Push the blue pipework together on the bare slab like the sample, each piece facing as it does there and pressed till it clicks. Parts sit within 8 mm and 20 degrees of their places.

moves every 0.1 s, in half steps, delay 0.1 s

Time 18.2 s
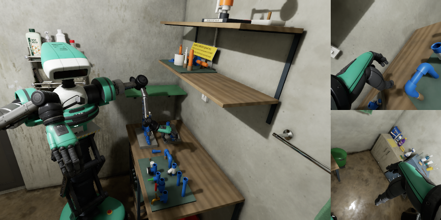C525 R428610376500600500573500432096t515488623i521606624m504606625r487607622l472604602e335603388 L519692532544589512411542516055t515489624i524418626m506418626r490460566l479461559e456605595

L449524496522532488500
L446526507524532490500
L448526514524530490500
L451526517524530488500
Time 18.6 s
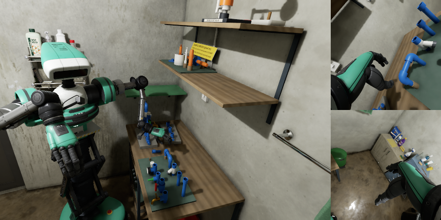C525 R428610376500600500573500432096t515488623i521606624m504606625r487607622l472604602e335603388 L509697531554583515421544542055t515489624i524418626m506418626r490460566l479461559e456607594

L452528522524530488500
L453530524526528489500
L455530525528526489500
L458530523528526489500
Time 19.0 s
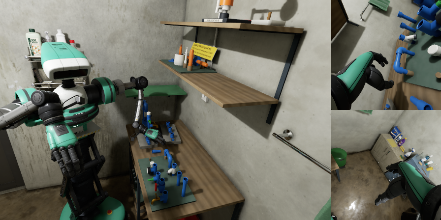C525 R428610376500600500573500432096t515488623i521606624m504606625r487607622l472604602e335603388 L500702536564575517435541564055t515489624i524418626m506418626r490460566l479461559e456607595

L457532525527526491500
L459534526529526492500
L462536524530524490500
L464536525530522490500
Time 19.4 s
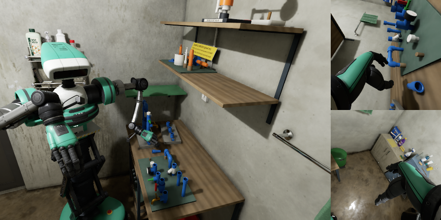C525 R428610376500600500573500432096t515488623i521606624m504606625r487607622l472604602e335603388 L492708541572567519451529582055t515489624i524418626m506418626r490460566l479461559e456609595

L464538523531522492500
L467538522531520492500
L472536519527518491500
L477532516523516494500
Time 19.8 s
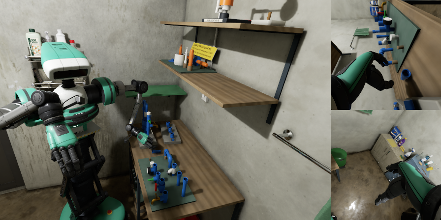C525 R428610376500600500573500432096t515488623i521606624m504606625r487607622l472604602e335603388 L485716546580557521467512594055t515489624i524418626m506418626r490460566l479461559e456615594

L482526511520512495500
L488516507513508498500
hold
hold
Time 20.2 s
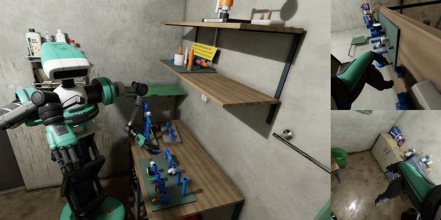C525 R428610376500600500573500432096t515488623i521606624m504606625r487607622l472604602e335603388 L482720547582553521473503596055t515489624i524418626m506418626r490460566l479461559e456618594

hold
L512506501t500496501i500503500m500503500
L522516502t500494501i500505500m500505500
L530526503t500495500i500505500m500505500
L531532501t500496500i500505500m500506500
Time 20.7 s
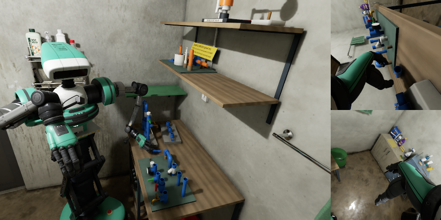C525 R428610376500600500573500432096t515488623i521606624m504606625r487607622l472604602e335603388 L485722548582553521473503596047t515484625i524422626m506422626r490460566l479461559e456620593

L523534500501500498500t500496500i500505500m500506500
L510532501t500496500i500505500m500506500
L502526501t500495500i500506500m500506500
L500516500t500495500i500506500m500506500
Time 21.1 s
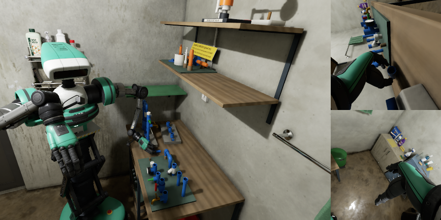C525 R428610376500600500573500432096t515488623i521606624m504606625r487607622l472604602e335603388 L489728548583552521473503596037t515480625i524427626m506428626r490460566l479461559e457624592

L500508500t500495500i500506500m500506500
Lt500495500i500506500m500506500
Lt500494500i500506500m500506500
Lt500499500i500501500m500503500
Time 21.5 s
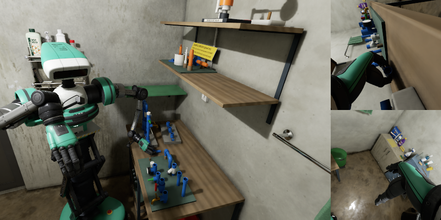C525 R428610376500600500573500432096t515488623i521606624m504606625r487607622l472604602e335603388 L489730548583552521473503596025t515475625i524434626m506436626r490460566l479461559e456626591

Lt501491498i499504499m500503498r500500499
Lt501482495i499507497m500506496r500500497l500500497
Lt502477492i499511496m500509495l501500497
Lt502479493r500500497
